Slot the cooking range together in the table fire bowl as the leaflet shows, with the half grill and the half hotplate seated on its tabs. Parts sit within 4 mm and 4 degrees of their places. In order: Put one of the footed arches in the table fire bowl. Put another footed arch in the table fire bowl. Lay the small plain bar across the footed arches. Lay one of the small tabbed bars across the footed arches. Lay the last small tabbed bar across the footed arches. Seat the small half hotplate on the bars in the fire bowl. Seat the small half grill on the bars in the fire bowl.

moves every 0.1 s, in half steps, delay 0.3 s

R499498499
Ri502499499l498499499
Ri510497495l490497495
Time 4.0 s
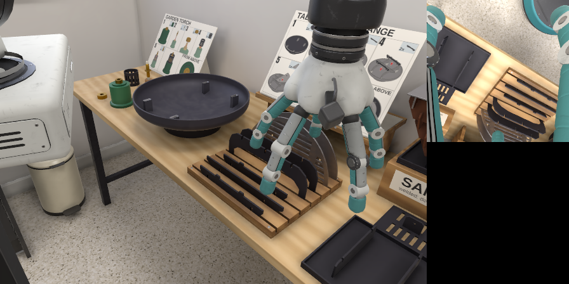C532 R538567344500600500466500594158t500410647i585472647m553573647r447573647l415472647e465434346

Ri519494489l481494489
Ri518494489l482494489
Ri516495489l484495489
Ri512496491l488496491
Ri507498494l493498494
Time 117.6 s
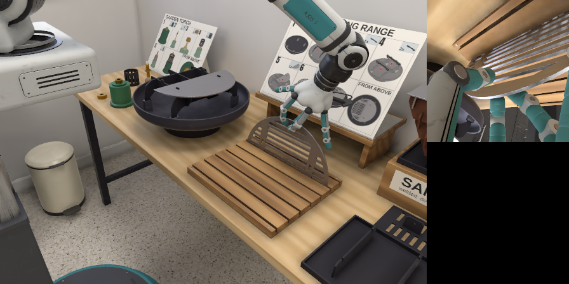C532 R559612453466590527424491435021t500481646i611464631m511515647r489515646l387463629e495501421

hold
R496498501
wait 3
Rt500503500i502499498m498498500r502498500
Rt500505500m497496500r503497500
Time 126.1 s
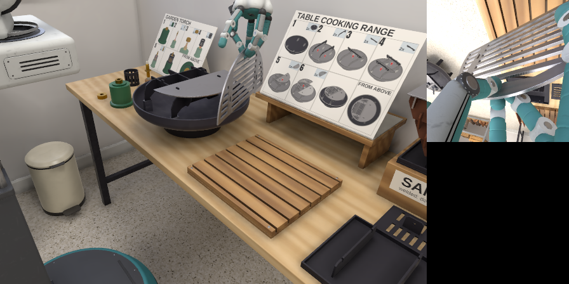C532 R521562462488590459590493457001t500494645i589471645m506507647r495507647l411471645e449456450

B500513500
hold
hold
hold
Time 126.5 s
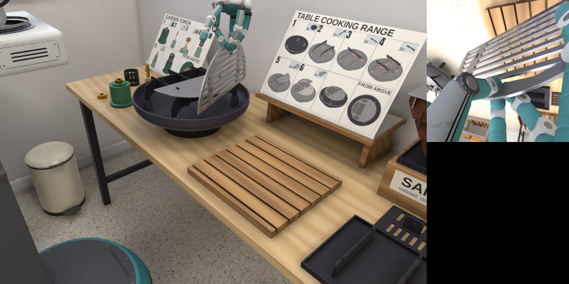C532 R511562473488590459590493457001t500494645i589471645m506507647r495507647l411471645e438456463

R494492503
hold
hold
hold
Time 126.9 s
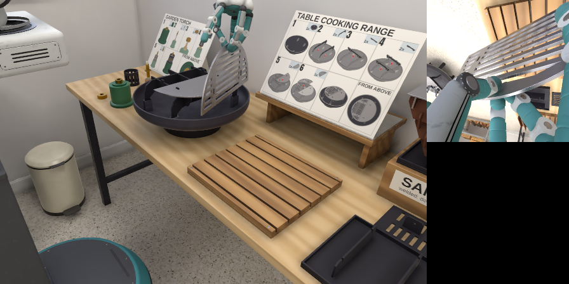C532 R512563472487591459590493457001t500494645i589471645m506507647r495507647l411471645e437456464

hold
R494494505500488500500t501524482m483481482
R489494512500476500500
R485494519500468500500
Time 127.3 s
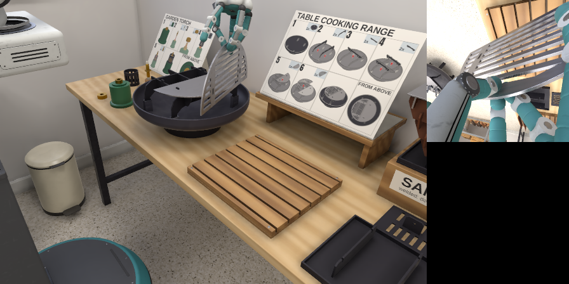C532 R512562472487591459590493457001t500494645i589471645m506507647r495507647l411471645e437456464

R482494522500464500500
R483494520500462500500
R483494520500462500500
R483494520500462500500
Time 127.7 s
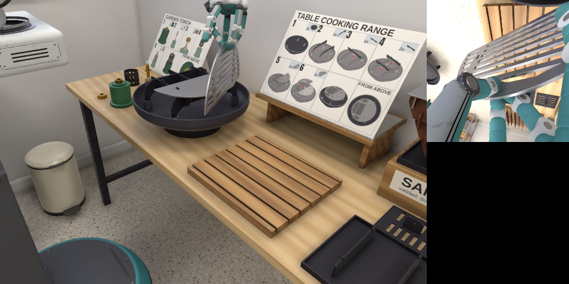C532 R510563475495590458596493474001t500494645i589471645m506508647r495507647l411471645e434454465

R483494520500462500500
R483494520500460500500
R483494520500460500500
R482494519500462500500
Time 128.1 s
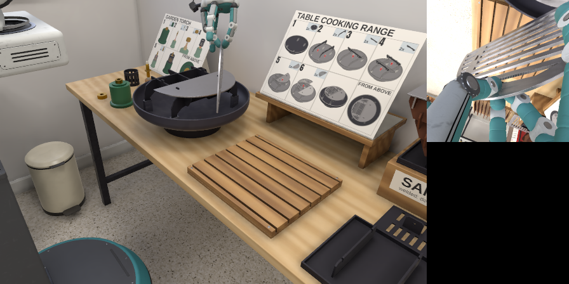C532 R507563480507590458600493503001t500494645i589471645m506508647r495507647l411471645e428450466

R483494518500462500500
R485494519501462501500
R483494520501462501500
R483494520500462500500
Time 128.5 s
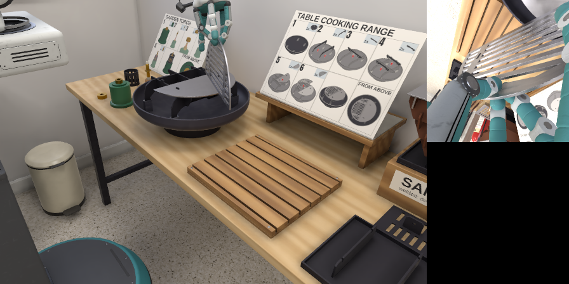C532 R504563484518590461596494528001t500494645i589471645m506508647r495507647l411471645e423446466

R483494518500460500500
R483494518500460500500
R483494518500462500500
R483494518500462500500
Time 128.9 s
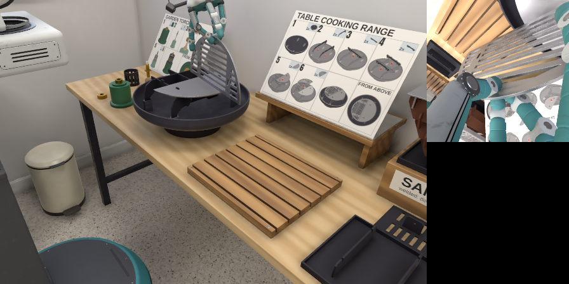C532 R501563490529590468582494557000t500494645i589471645m506508647r495507647l411471645e417443465

R485494519500462500500
R485494519500462500500
R482494519500462500500
R481496520500460500500
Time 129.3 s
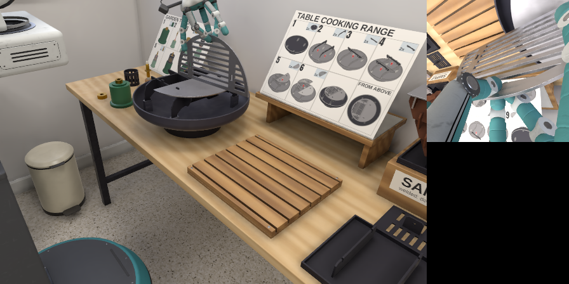C532 R499563494537590478561495579000t500494645i589471645m506508647r495507647l411471645e413440463

R482496522500460500500
R482496522501462501500
R480496523501462501500
R480496523500462500500
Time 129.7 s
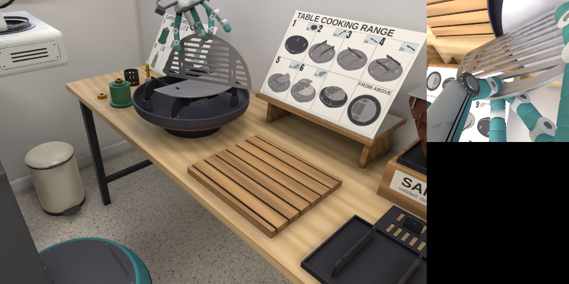C532 R496563499541590487539495592000t500494645i589471645m506508647r495507647l411471645e409438462

R482494525500462500500
R480496526500460500500
R480496526501460499500
R480496523501462499500
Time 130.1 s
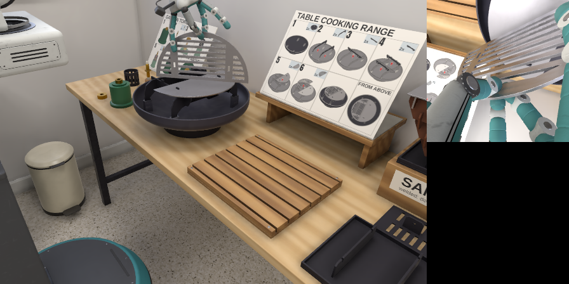C532 R492563505543590499511495599000t500494645i589471645m506508647r495507647l411471645e406437460

R480496523500462500500
R480496523500460500500
R482496525500460500500
R482496525500460500500
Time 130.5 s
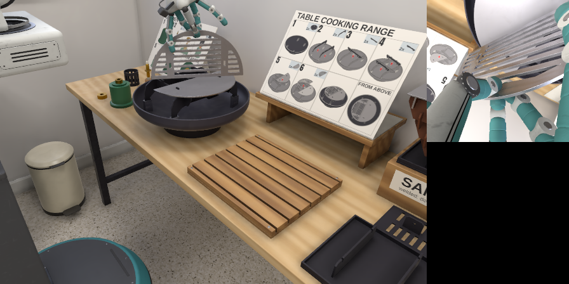C532 R488563512541590513479495598000t500494645i589471645m506508647r495507647l411471645e404436459

R482496525500462500500
R483496520500464500500
R485498519500466500500
R488506514503476500500
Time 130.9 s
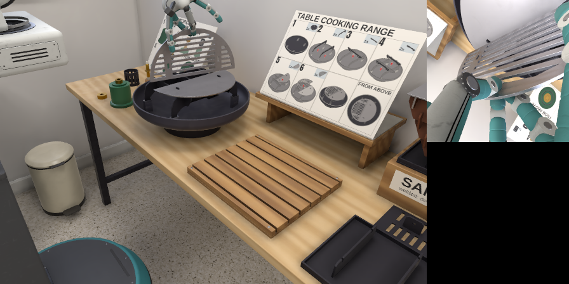C532 R484564518536590524451496587000t500494645i589471645m506508647r495507647l411471645e404436459

R493514507503486500500
R497510500500492500500
R497500497
hold
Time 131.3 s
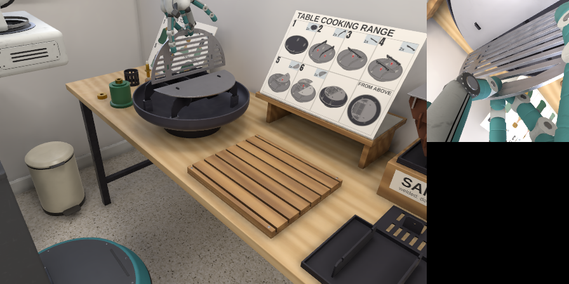C532 R481566523530590531435495576000t500494645i589471645m506508647r495507647l411471645e405436459

hold
R500500497499498501500
R500508497497496503500
R502510496499496501500
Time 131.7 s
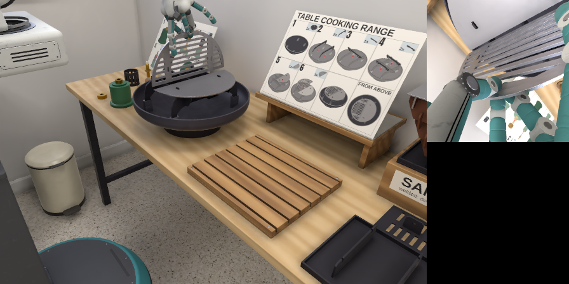C532 R481567523529590532433496574001t500494645i589471645m506508647r495507647l411471645e406437460

R500506497t501523482m484481483r516480482
R497502500499500499500
R493500504497500497500
R488500508493498495500
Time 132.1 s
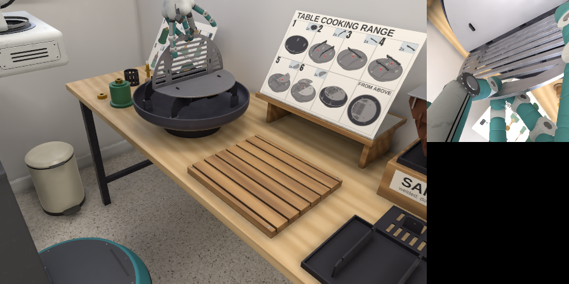C532 R481569523527591531431496572001t500494645i589471645m506508647r495507647l411471645e408438461

R485502511490498492500
R482502513489500491500
R481502515488498489500
R482504516485498489500
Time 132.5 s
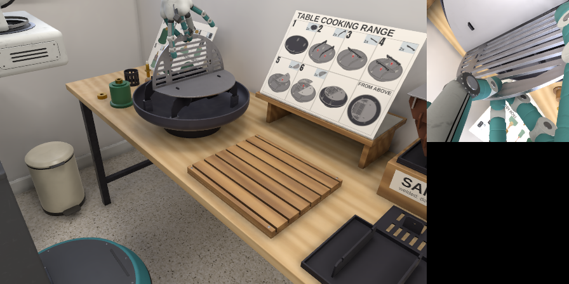C532 R480570525530591528430501572000t500494645i589471645m506508647r495507647l411471645e408438463

R479506519484498488500
R475508523482498486500
R473512527480498483500
R472516528477500480500
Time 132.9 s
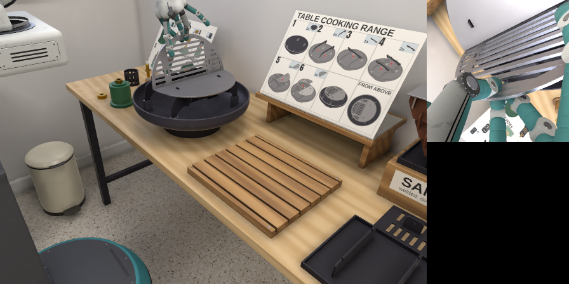C532 R476571529536591519430513570000t500494645i589471645m505508647r494508647l411471645e406439466

R471520531476498479500
R471522531476498479500
R473524530476498479500
R474526528476498479500
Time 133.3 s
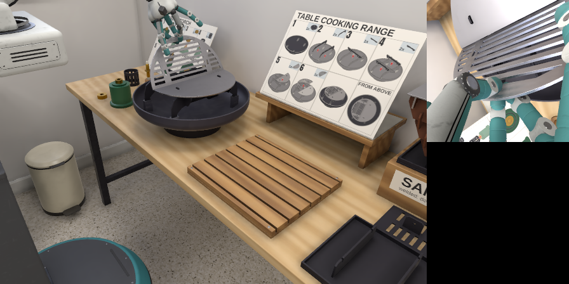C532 R471574534546588507432530566000t500494645i589471645m505508648r495508647l411471645e404441475

R476528524474498480500t501522484r517480481
R478534523475498482500
R479538522475498482500
R481540517474498480500
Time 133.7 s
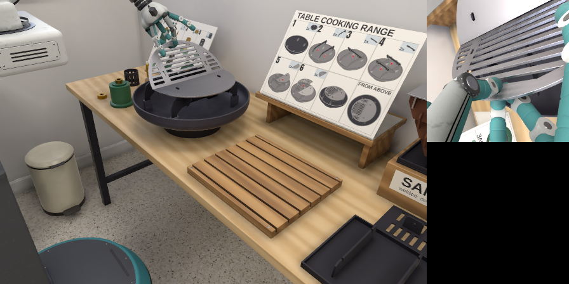C532 R466580542561579490438555556001t500495644i589471645m506508648r495508647l411471645e403449489

R484540515474498480500t501521484m483479481r517478480
R487538512477498483500
R490534509481498485500
R491528505484500488500
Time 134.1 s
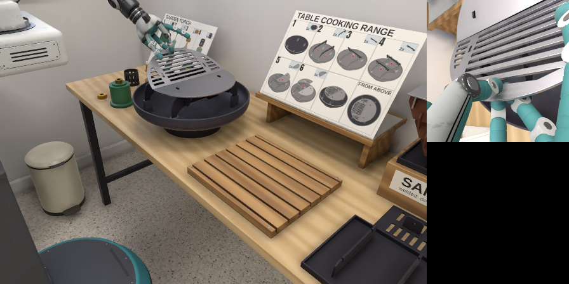C532 R462589546571566476446573542001t500495644i589471645m506509648r495509647l411471645e400461504

R494518503489500491500
R497508500
R499500499499500499500t501520485
hold
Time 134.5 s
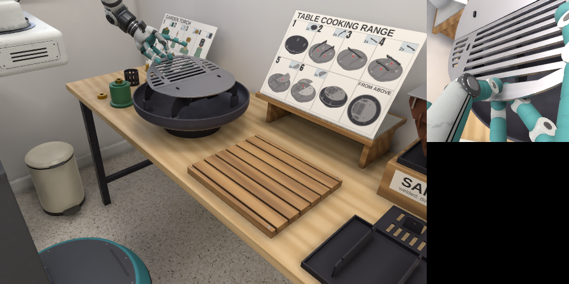C532 R460596549577554467454583531001t500495644i589471645m505509648r495509647l411471645e398474515

hold
R499502499497500497500
R499508501493500495500
R499512501492500494500
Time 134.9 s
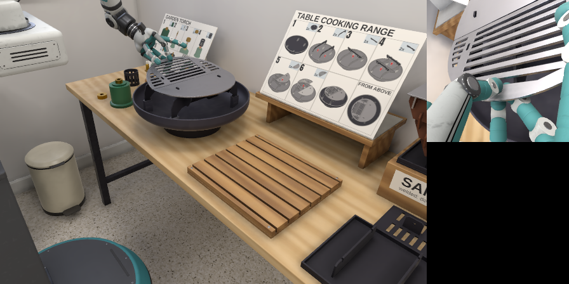C532 R460597549578553467456585529001t500495644i589471645m505509648r495509647l411471645e398477516

R497512500492500491500
R497512500492498491500
R497512500492498494500
R499506499495500497500
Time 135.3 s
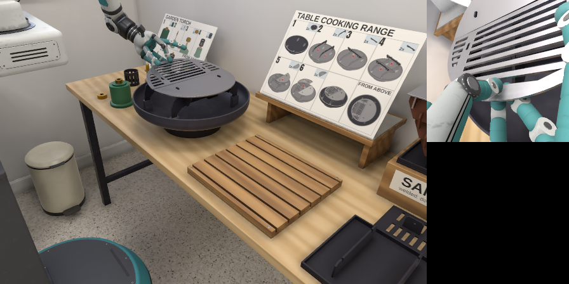C532 R460599549580548464459588525001t500495644i589471645m505509648r495509647l411471645e398481518

R499500499
hold
Rt501519486r518478479
hold
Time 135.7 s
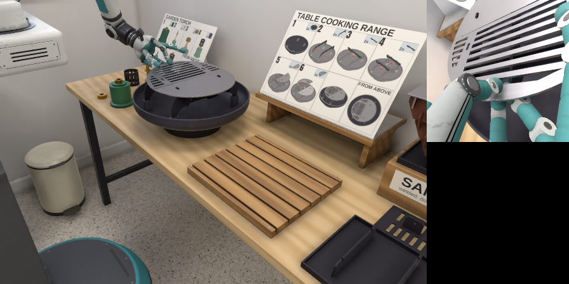C532 R459601550582543462462590520001t500495644i589471645m505509648r495509647l411471645e397487521

hold
R500496497
hold
R501496499
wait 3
R499498496t500510494m490488492r510488491
Rt500501500m500499500r500499500
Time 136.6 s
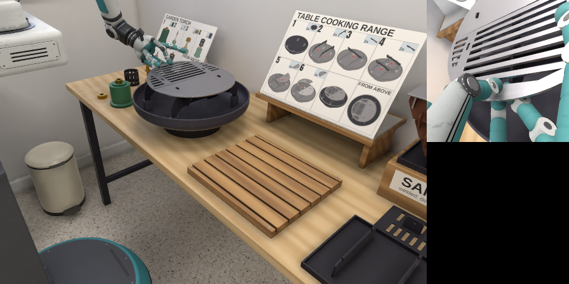C532 R459601550582543462462590520001t500495644i589471645m506509648r495509647l411471645e397487521

R499500496t500499500m500501500r500501500
R499500496m500500499r500500499
R499506496t500499499m500501499r500500499
R497510494t500499500i502499499m501501500r500500499l498499499
R499512496500500500500t500495500i503499499m504506500r498503499l497499499
R499514496t500489500i511496494m507511500r497505499l488496493
R499514496t500485500i513496492m510516500r496507499l485495491
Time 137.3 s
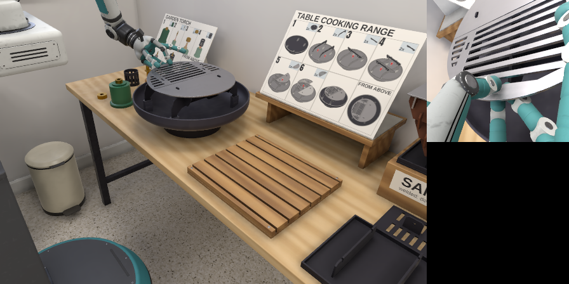C532 R459602550582543462462590520004t500493645i589471645m506509648r493510648l411471645e397487521

R499512496t500486500i513496492m511519503l484495489
Rt500494501i511496492m511523506l488496491
Rt500501501i508497494m510522507r499501500l492497493
R500498497t500504501i507498494m501504503
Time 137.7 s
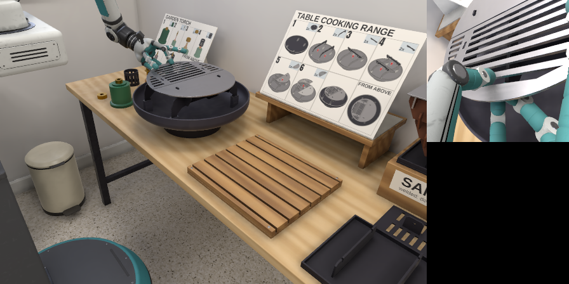C532 R459604550582542462463591520016t500479646i599468639m507504639r489515647l398467638e397489522

Ri505498496m497494501l497499497
Ri504499497m495491500
Rm496493499
R493498504t500495500m501500499r497504500
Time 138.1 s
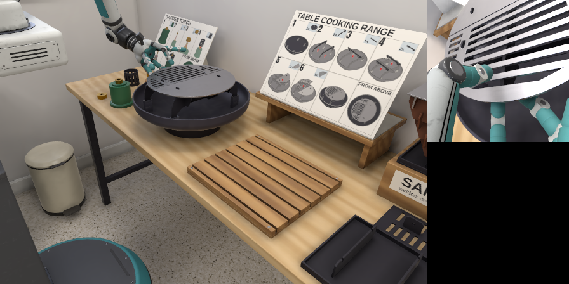C532 R459605549582543462463590520034t500477647i609465632m518526647r488517647l389464631e397490522

R481498517t500492500m504505500r495507500
R473498527t500489500m506509500r493509500
R471496531t500489500m507510500r492510500
R476482524t500490500m506509500r493509500
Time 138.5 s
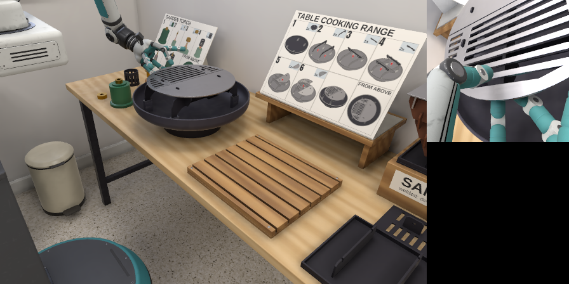C532 R458605550582543462462590520031t500476647i613463629m514519647r487518647l387463629e397490522

R482460516t500493500
R488436511
R491416508503498503500
R491406508504496504500
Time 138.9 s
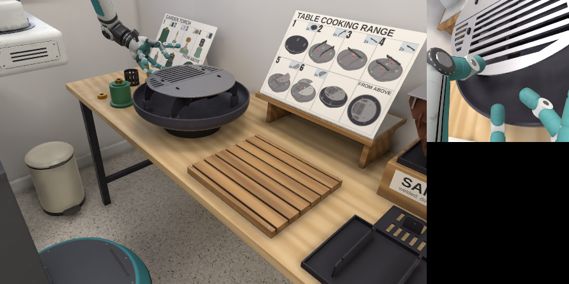C532 R453602557582543462463590520057t500463647i613464629m521529647r479529646l387463629e393492524

R491404508504496504500
R491416505503498503500
R493432504503498503500
R497454503
